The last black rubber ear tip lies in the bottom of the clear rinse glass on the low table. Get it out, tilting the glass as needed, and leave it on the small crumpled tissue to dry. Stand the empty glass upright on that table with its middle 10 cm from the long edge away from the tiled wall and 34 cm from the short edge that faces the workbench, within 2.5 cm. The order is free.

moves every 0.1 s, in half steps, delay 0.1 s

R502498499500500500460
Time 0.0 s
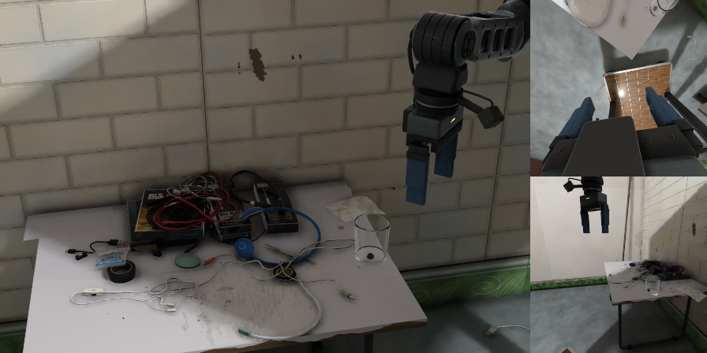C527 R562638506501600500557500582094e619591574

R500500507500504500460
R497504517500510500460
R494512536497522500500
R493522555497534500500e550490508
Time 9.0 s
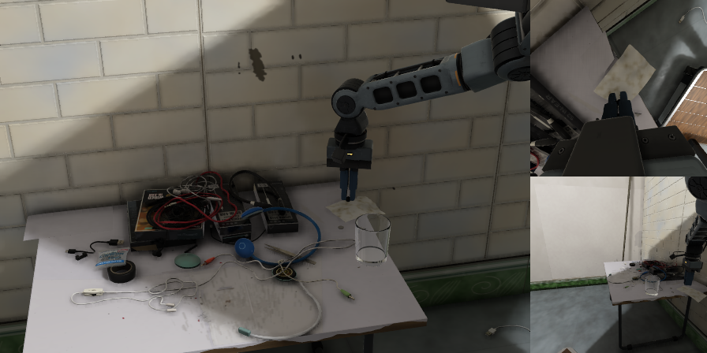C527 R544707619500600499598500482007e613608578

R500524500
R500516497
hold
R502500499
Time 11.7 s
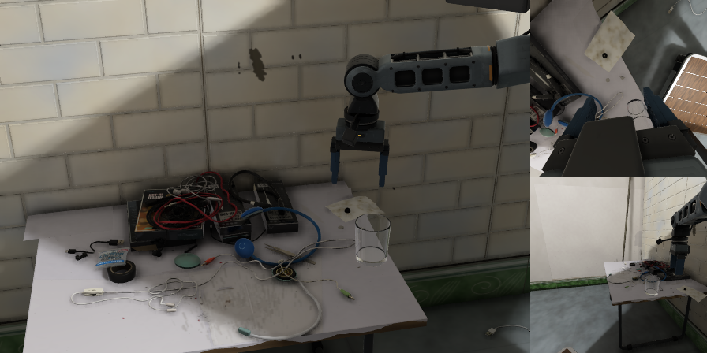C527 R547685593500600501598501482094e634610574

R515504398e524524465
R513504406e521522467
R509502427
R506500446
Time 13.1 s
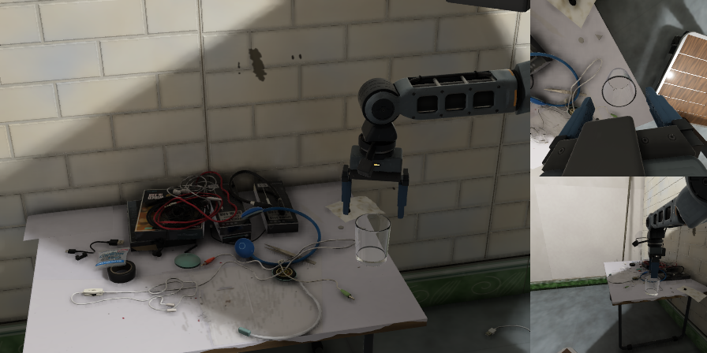C527 R551687570500600500598500482094e639615566

hold
R500506500
R501520502
R500536500e494506495
R503546500e491508494
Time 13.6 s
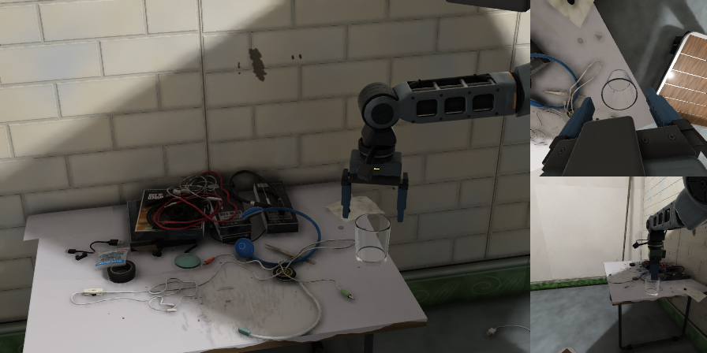C527 R551691570500600500598500482094e639616565

R502552499e490510490
R502550499e489510488
R500538497
R500526500
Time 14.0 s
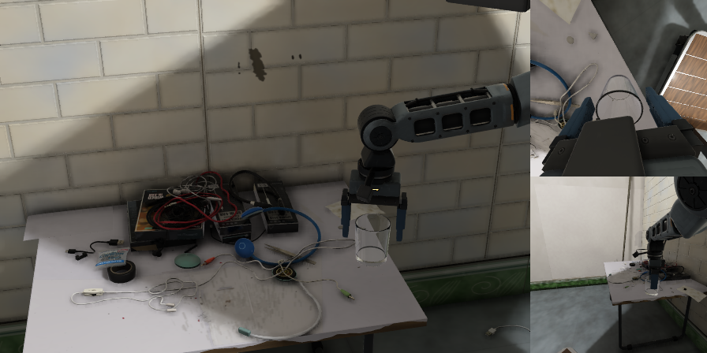C527 R551702570500600500598500482094e636618563

R500512500
hold
hold
R500496500500500500460
R500496500500500500460
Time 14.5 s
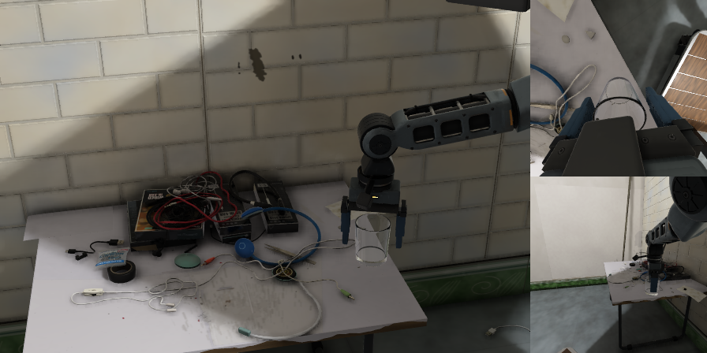C527 R551704570500600500598500482094e636618562

R502496499500500500460
hold
hold
R500498500500500500460
R500498500500500500460
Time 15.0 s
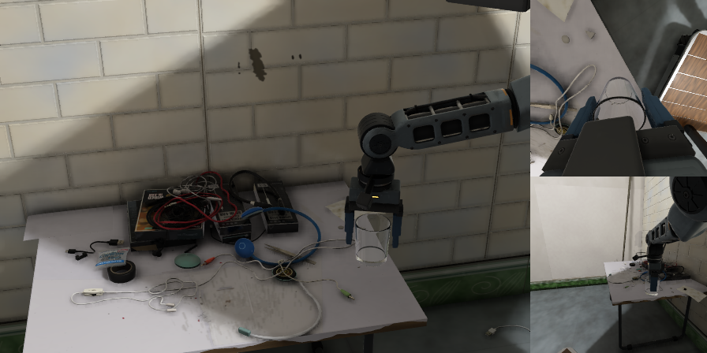C527 R551704570500600500598500482072e636618562

R500498500500500500490
R500498500500500500490
R500498500500500500490
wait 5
Re502508489
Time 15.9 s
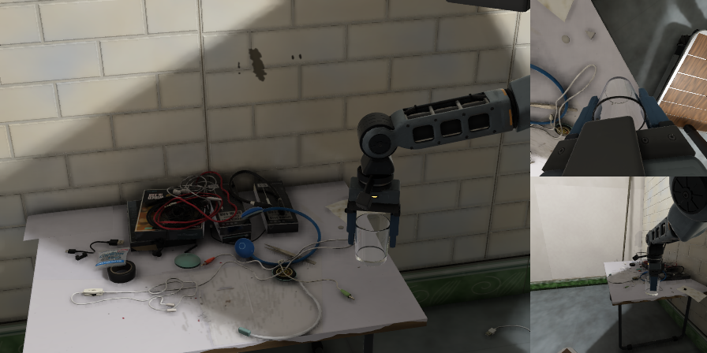C527 R551704570500600500598500482071e636618562

Re504522465
Re502532444
R500498497e500534438
Re494532438
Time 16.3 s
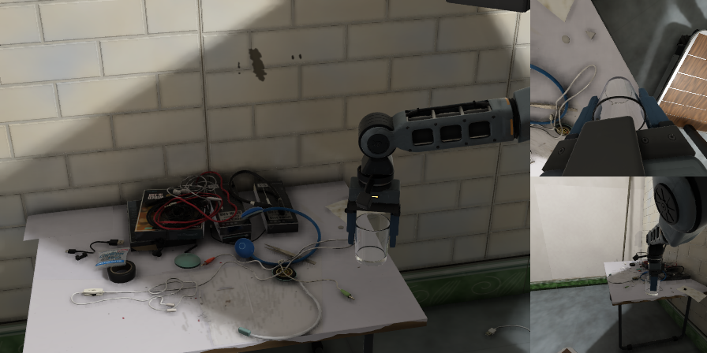C527 R551704570500600500598500482071e636624553

Re491530437
R502498499e488528439
Re485528439
Re482524441
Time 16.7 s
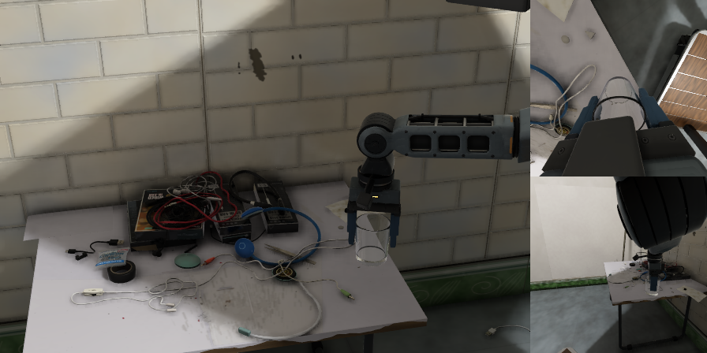C527 R551704570500600500598500482070e634630540

R500498497e480520443
Re477518445
Re477516448
R500490497e483510463
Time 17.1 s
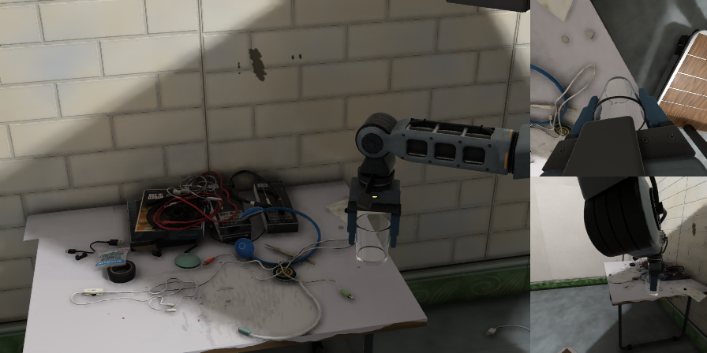C527 R551704570500600500598500482070e630634528

R500478500
R495466496
R486456491
R467458479
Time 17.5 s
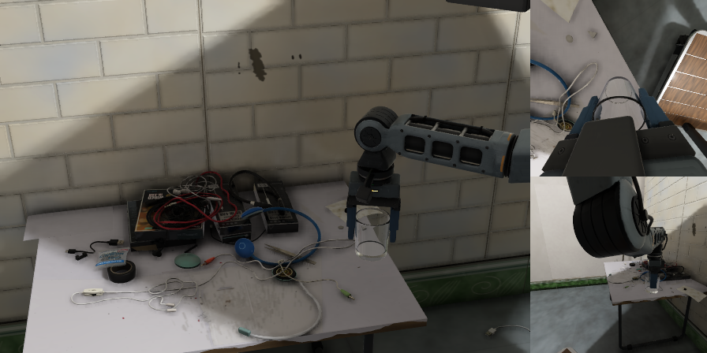C527 R549698569500600500598500483070e628635526

R446472467
R429488457
R420494452
R415496448
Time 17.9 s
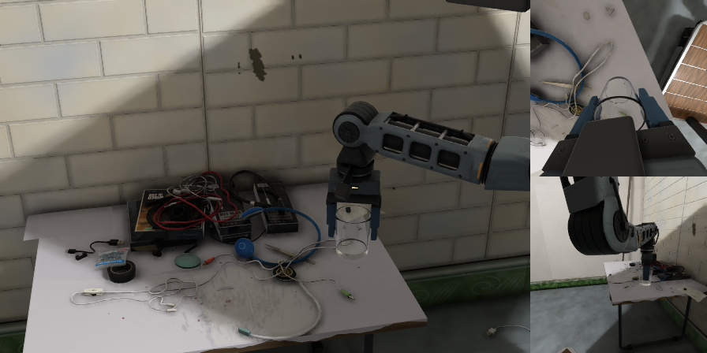C527 R536695561500600500598500482070e613636516

R414496446500500500500e394492416
R415496448e396484422
R415494448
R415494451
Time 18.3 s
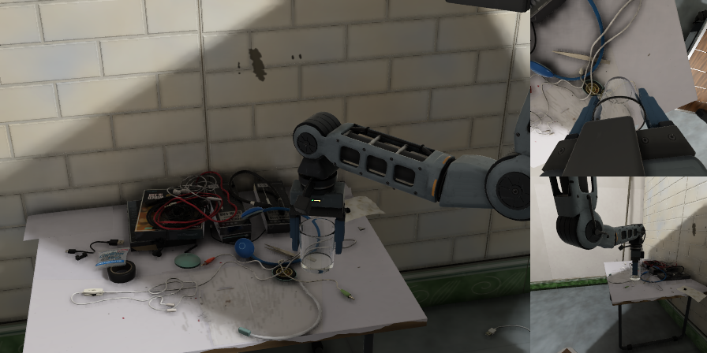C527 R517695551500600500598500482070e592634500

R415494451
R414494449
R415494448
R417494451
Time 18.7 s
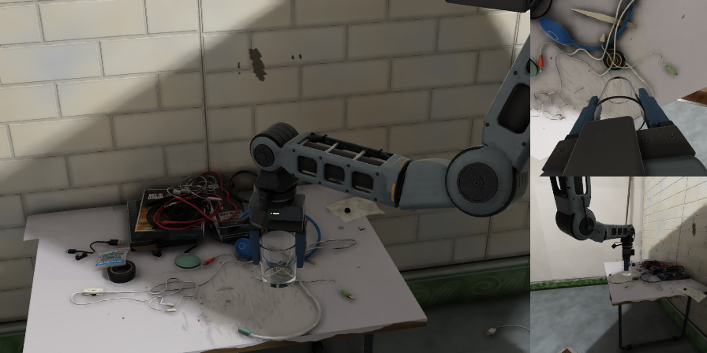C527 R499695540500600500598500482070e576627494

R417494451
R433502459
R450516469
R471526481
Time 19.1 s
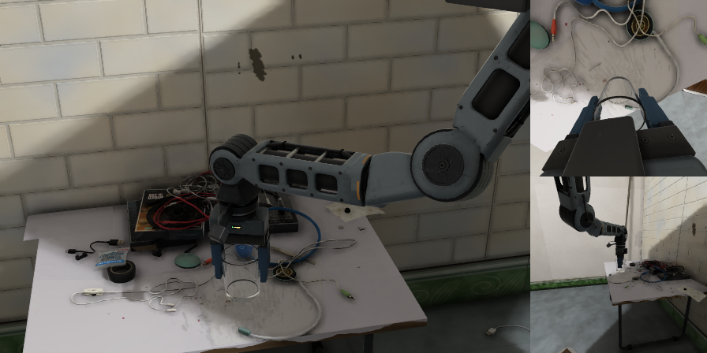C527 R484697532500600500598500482070e563620492

R487526492
R498522497
R500514500
R502506499
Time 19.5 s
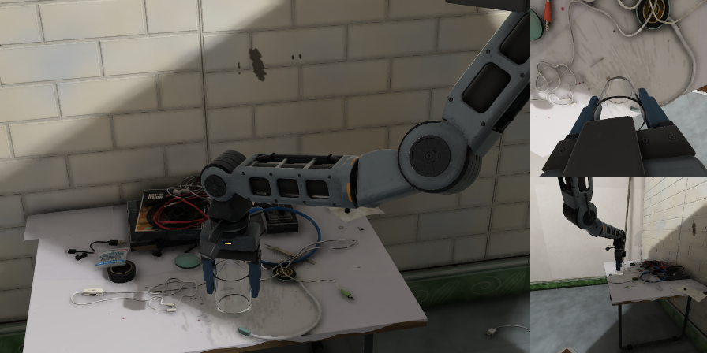C527 R483703531500600500598500482070e561619493

hold
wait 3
R500498500
R500500500500498500524
hold
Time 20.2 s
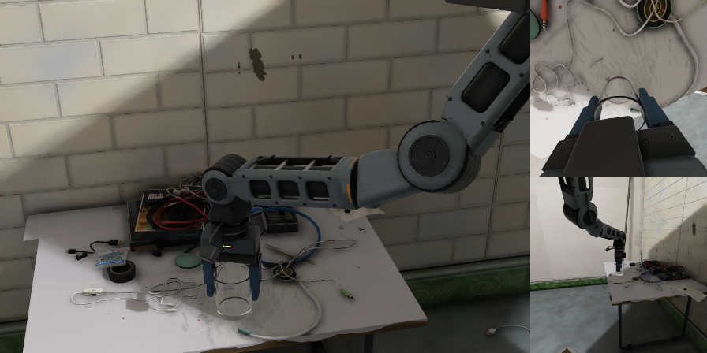C527 R482704530500600500598500482070e561619494

R503500500
hold
hold
hold
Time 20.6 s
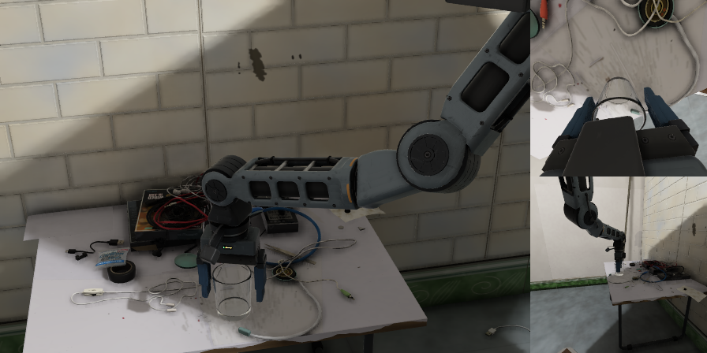C527 R483704531500600500598500483094e561619494

R500494500
R500482500
R501466502
R503448500e506500481
